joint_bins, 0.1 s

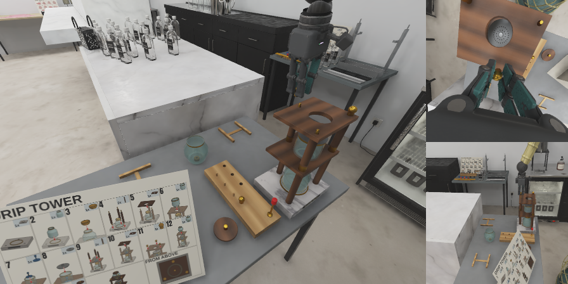R joints 156 19 -20 125 -31 -28 28, 529 -483 1155, -4 -10 -99, 45 89 -11, 17. Torso joints 822. Camera 480 78 1382, 39 -67 -64, -87 -50 0

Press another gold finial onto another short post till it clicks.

126 129 126 128 127 130 127 0 128
